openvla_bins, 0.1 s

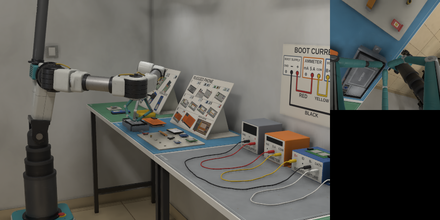R -159 78 2139, -20 97 10, -87 -13 -47, 15, tips 0 -14 167, 12 7 167, -12 7 167. Base. Camera 518, 0 -98 -19

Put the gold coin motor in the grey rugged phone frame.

140 131 111 134 111 119 22 128 128 128 128 128 128 128 128 128 128 128 128
